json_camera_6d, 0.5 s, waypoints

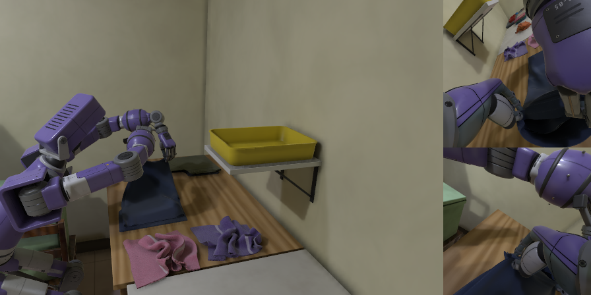R -410 72 1645, -7 91 40, -26 -41 88, 1, tips 16 43 122, 21 58 125, 3 58 125, -13 54 122. L -289 60 1700, -7 92 40, -69 -33 64, 0, tips 17 -44 122, 22 -56 125, 5 -51 123, -12 -51 122. Base. Camera 731, 4 -95 -30
{"right": {"position": [-0.410, 0.072, 1.645], "rotation": [-0.963, 0.042, -0.265, -0.259, -0.405, 0.877], "gripper": 0.001, "thumb": [0.016, 0.043, 0.122], "index": [0.021, 0.058, 0.125], "middle": [0.003, 0.058, 0.125], "ring": [-0.013, 0.054, 0.122]}, "left": {"position": [-0.289, 0.060, 1.700], "rotation": [-0.717, 0.227, -0.659, -0.693, -0.333, 0.639], "gripper": 0.000, "thumb": [0.017, -0.044, 0.122], "index": [0.022, -0.056, 0.125], "middle": [0.005, -0.051, 0.123], "ring": [-0.012, -0.051, 0.122]}, "base": [0.000, 0.000, 0.000]}

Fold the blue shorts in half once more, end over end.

{"right": {"position": [-0.387, 0.049, 1.580], "rotation": [-0.963, 0.030, -0.269, -0.249, -0.483, 0.839], "gripper": 0.000, "thumb": [0.022, 0.079, 0.100], "index": [0.019, 0.033, 0.113], "middle": [0.004, 0.046, 0.119], "ring": [-0.012, 0.053, 0.122]}, "left": {"position": [-0.266, 0.037, 1.636], "rotation": [-0.720, 0.256, -0.645, -0.686, -0.404, 0.605], "gripper": 0.000, "thumb": [0.021, -0.080, 0.099], "index": [0.019, -0.031, 0.113], "middle": [0.005, -0.044, 0.118], "ring": [-0.012, -0.051, 0.122]}, "base": [0.000, 0.000, 0.000]}
